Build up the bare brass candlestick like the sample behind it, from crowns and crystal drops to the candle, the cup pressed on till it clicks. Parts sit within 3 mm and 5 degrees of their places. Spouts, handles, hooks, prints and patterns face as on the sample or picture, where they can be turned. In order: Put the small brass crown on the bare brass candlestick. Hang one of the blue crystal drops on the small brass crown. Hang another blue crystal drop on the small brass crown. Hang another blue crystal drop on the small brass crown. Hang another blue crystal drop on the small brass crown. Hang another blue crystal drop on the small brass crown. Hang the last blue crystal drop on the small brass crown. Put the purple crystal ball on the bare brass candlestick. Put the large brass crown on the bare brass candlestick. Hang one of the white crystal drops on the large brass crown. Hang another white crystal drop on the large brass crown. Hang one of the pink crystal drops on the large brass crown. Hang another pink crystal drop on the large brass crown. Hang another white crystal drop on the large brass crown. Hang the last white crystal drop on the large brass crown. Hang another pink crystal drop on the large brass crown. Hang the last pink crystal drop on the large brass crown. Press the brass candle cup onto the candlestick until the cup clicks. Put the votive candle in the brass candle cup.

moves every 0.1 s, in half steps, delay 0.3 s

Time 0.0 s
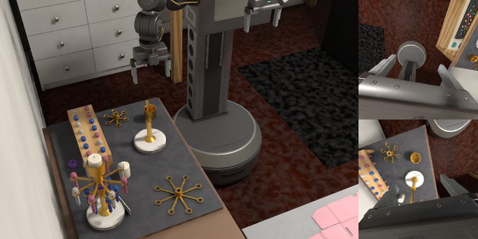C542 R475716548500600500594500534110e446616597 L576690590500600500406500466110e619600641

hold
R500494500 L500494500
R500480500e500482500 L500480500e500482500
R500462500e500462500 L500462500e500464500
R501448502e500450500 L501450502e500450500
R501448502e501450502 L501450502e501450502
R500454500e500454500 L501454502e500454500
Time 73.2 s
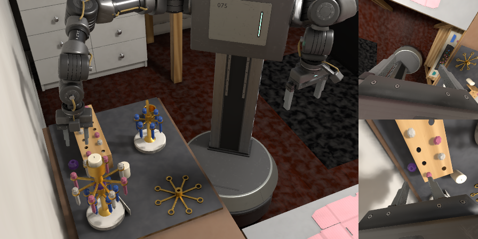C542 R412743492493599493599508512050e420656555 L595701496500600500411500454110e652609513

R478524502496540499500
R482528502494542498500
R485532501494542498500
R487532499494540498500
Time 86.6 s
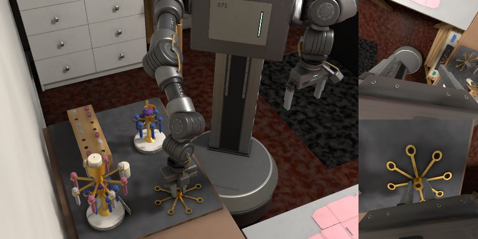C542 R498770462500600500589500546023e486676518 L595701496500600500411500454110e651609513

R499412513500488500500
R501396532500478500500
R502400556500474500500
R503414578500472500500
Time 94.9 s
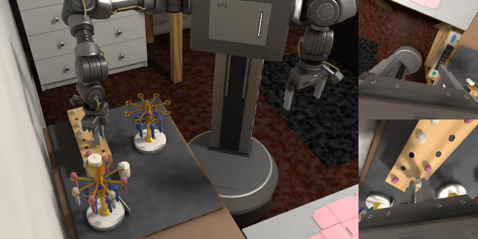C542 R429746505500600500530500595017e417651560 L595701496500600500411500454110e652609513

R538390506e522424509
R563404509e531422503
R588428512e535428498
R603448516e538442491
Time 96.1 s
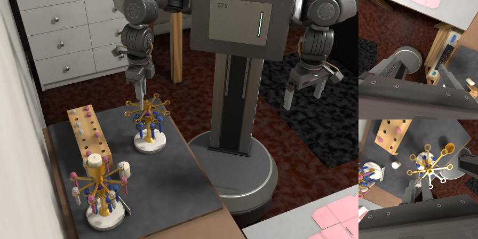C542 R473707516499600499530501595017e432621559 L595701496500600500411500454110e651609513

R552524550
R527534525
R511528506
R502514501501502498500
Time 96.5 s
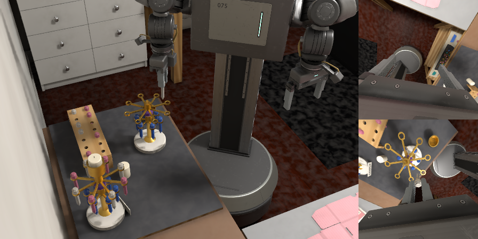C542 R488708529499600499530501595017e437618557 L595701496500600500411500454110e651609513

hold
hold
hold
hold
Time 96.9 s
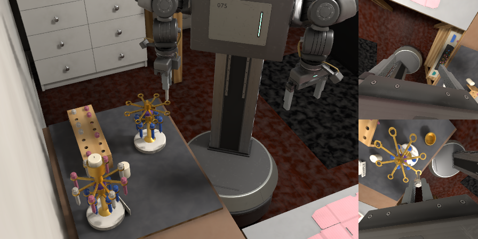C542 R489711530500600500531500595017e436620555 L595701496500600500411500454110e652609513

hold
hold
R500510500
R501522503
R499534502
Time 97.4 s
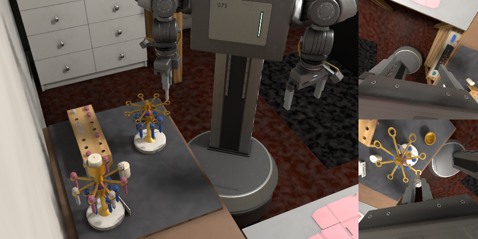C542 R489711530500600500531500595017e436620555 L595701496500600500411500454110e652609513

R500538500
R500552500
R500560500
R499552502
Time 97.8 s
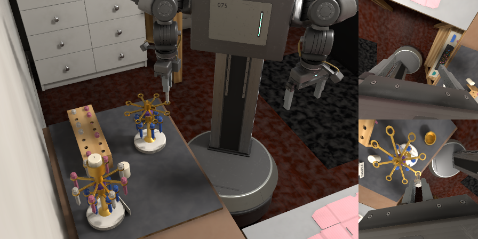C542 R489716530500600500531500595017e436624552 L595701496500600500411500454110e652609513

R500536500
R500518500
R500510500500500500510
hold
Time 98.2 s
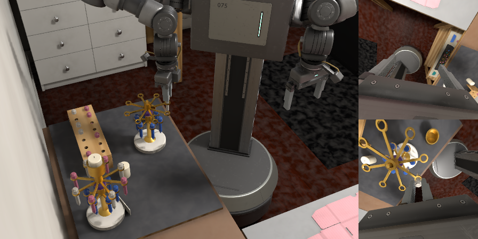C542 R489726530500600500531500595017e436631547 L595701496500600500411500454110e652609513

hold
hold
hold
hold
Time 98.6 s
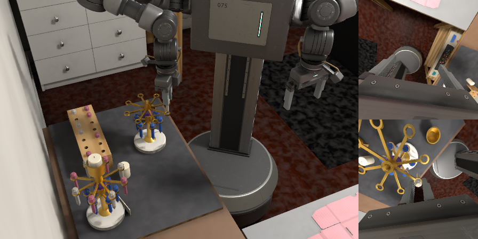C542 R489728530500600500531500595027e436633547 L595701496500600500411500454110e652609513

R499480502e505478510
R497460503500500500503
R474444507
R448446514
R415474521
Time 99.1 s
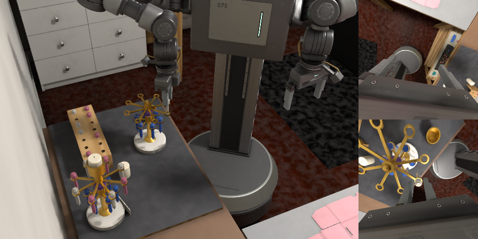C542 R489726530500600500531500595027e436629549 L595701496500600500411500454110e651609513

R395506524
R383524516e423538580
R381528504e433540575
R385526488e448538564
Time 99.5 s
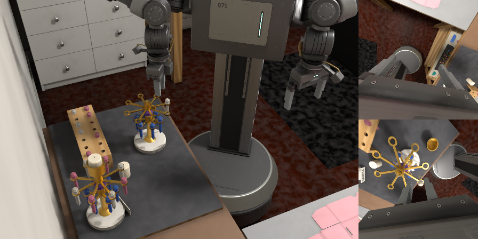C542 R477718533500600500531500595030e424628563 L595701496500600500411500454110e652609513

R388528479e460538549
R388528468499498502500
R386528463
R386528461
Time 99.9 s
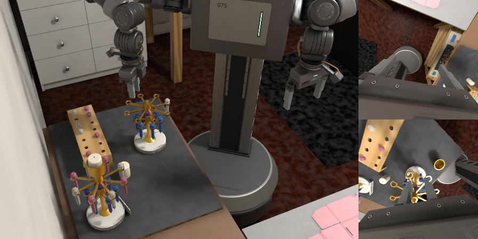C542 R454724533501600500531500595030e413636576 L595701496500600500411500454110e652609513

R388528462
R391532461e495520496
R396540463e499522487
R412560467
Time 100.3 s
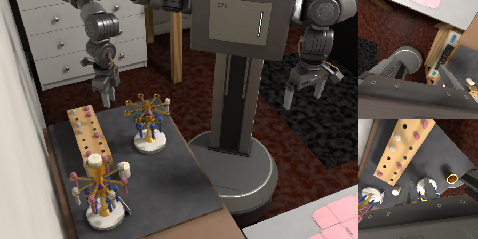C542 R432729527501600500530499595030e409642580 L595701496500600500411500454110e652609513

R433576474e498550478
R461574485e496552481
R482558491
R498530495
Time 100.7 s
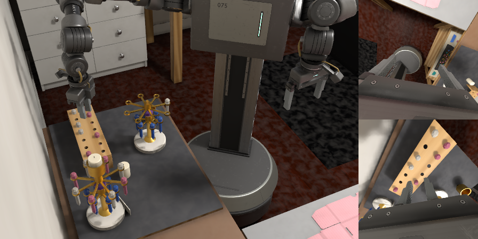C542 R413739521501600501530499595030e409649577 L595701496500600500411500454110e652609513

R501512498
hold
hold
hold
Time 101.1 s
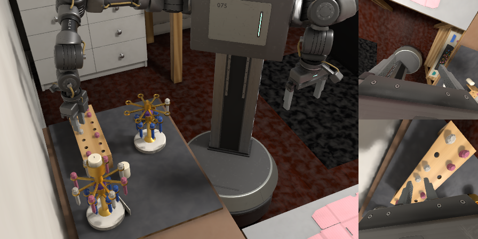C542 R410749519500600500530500595030e408654575 L595701496500600500411500454110e651609513

R500518500
R502534501
R502536501e497532497
R501522498
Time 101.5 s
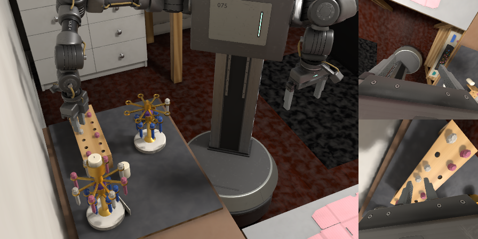C542 R410749519500600500530500595030e408655575 L595701496500600500411500454110e651609513

R498510499
hold
hold
R502500501500500500479
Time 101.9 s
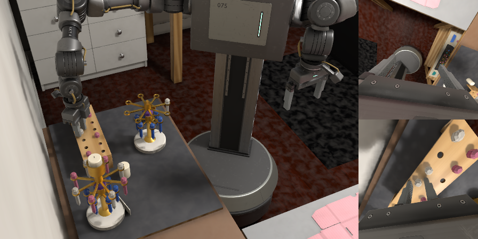C542 R410755519500600500530500595030e408659574 L595701496500600500411500454110e652609513

hold
hold
hold
R500496500
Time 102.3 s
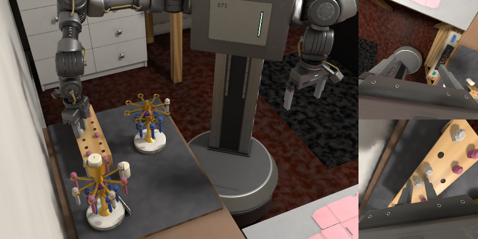C542 R410755519500600500530500595018e408659574 L595701496500600500411500454110e652609513

R500474500
R500446500
R500412500
R502392501
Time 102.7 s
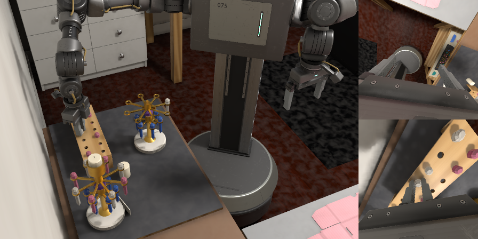C542 R410754519500600500530500595017e408658575 L595701496500600500411500454110e652609513

R511382500e508436512
R522388498e515428506
R546406496e522426498
R573424493e527430491
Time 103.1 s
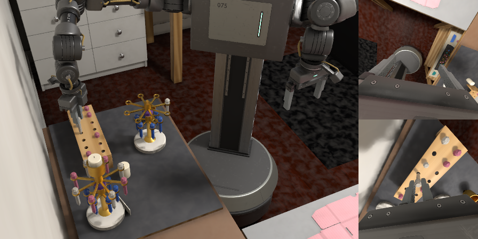C542 R410734519500600499530501595017e408649578 L595701496500600500411500454110e651609513

R595442493e527444485
R605454493e532448478
R607464494e533454474
R608464492e535458469
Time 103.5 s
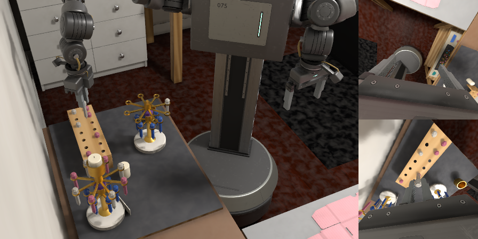C542 R423718518500600500530501595017e413636577 L595701496500600500411500454110e651609513

R606466491e534466466
R597470492
R572488495
R546506498
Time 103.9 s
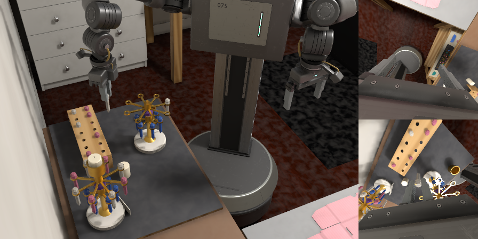C542 R444711517499600500531500595017e420627571 L595701496500600500411500454110e651609513

R518512498
R504506500
hold
hold
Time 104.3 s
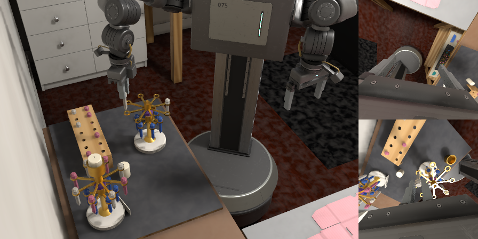C542 R454710516500600500530500595017e423626567 L595701496500600500411500454110e651609513

hold
hold
hold
R500512500
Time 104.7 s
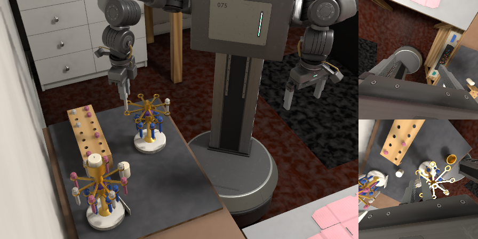C542 R454710516500600500530500595017e423626567 L595701496500600500411500454110e651609513

R502524501
R502534501
R500540500
R500554500
R499564502
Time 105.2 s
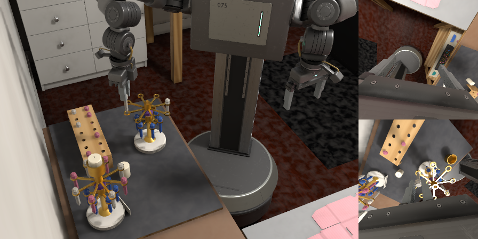C542 R454713516500600500531500595017e422628565 L595701496500600500411500454110e651609513

R500556500e497528486
R500538500
R502520501
R502510501500502500510
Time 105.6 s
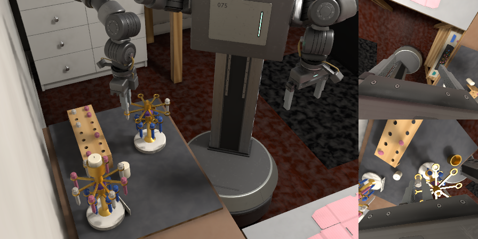C542 R454724516500600500530500595017e421635563 L595701496500600500411500454110e652609513

hold
R500500500500500500500
hold
hold
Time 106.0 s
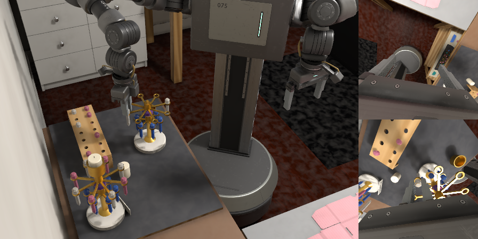C542 R454728516500600500531500595019e421636562 L595701496500600500411500454110e652609513

hold
R500480500
R496464500500500500503
R475460499500504500500
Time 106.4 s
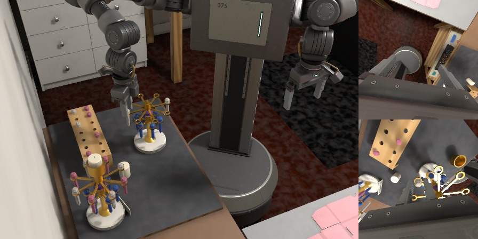C542 R454728516500600500531500595027e421636562 L595701496500600500411500454110e652609513

R451478499500508500500
R428516498500510500500
R418552497500510500500e473534520
R412574496500508500500e476542512
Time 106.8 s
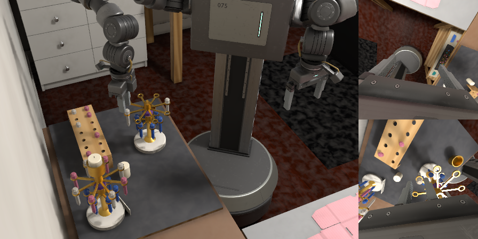C542 R450722516500600500533500594030e420633565 L595701496500600500411500454110e652609513

R414576495500508500500e477548510
R424578497499508502500e473566509
R439580498499508502500
R462570498499506502500
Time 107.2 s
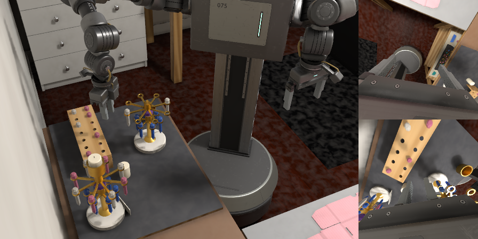C542 R434734515501600500539499592030e415641568 L595701496500600500411500454110e652609513

R482552497
R496528499
hold
hold
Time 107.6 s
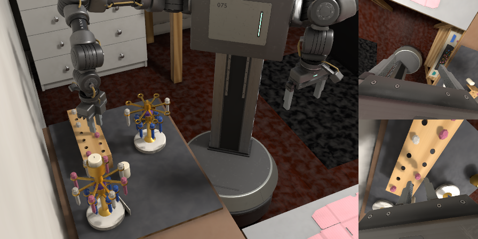C542 R425748515500600501543500591030e412652568 L595701496500600500411500454110e652609513

hold
hold
R499516502
R501532503e492534503
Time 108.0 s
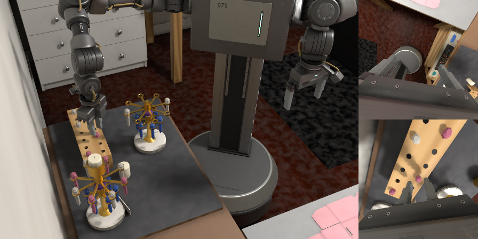C542 R425749515500600500542500591030e412652568 L595701496500600500411500454110e652609513

R501534503
R499524502
hold
hold
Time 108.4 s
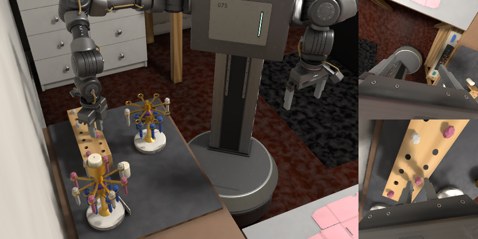C542 R425753515500600500542500591030e411657568 L595701496500600500411500454110e652609513

hold
R500500500500502500479
hold
hold
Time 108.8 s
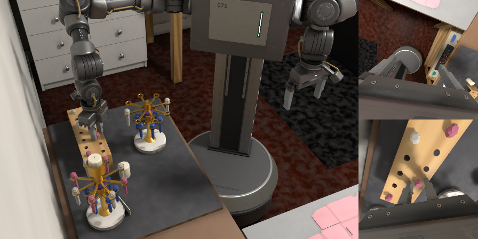C542 R425755515500600500542500591030e411658568 L595701496500600500411500454110e652609513

hold
hold
hold
R500486500
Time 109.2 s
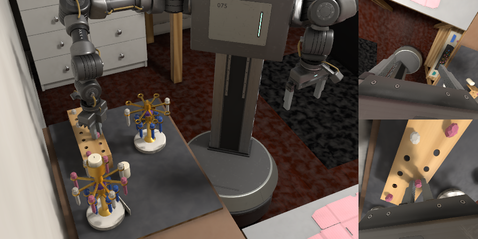C542 R425755515500600500543500590017e411658568 L595701496500600500411500454110e652609513

R500462500
R500430500
R502400501
R502396501
R502416501e507450509
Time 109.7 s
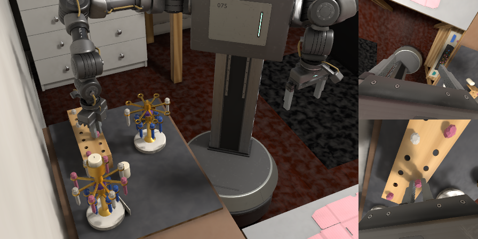C542 R425750515500600500543500590017e411655569 L595701496500600500411500454110e652609513

R500444500
R498464499
R498480499e503482503
hold
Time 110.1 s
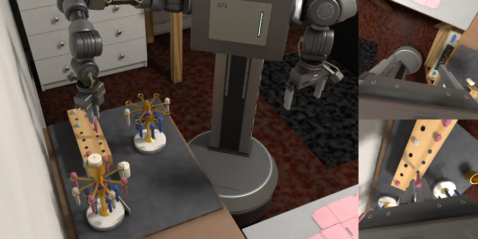C542 R425732515500600500543500590017e412645572 L595701496500600500411500454110e651609513

hold
hold
hold
hold
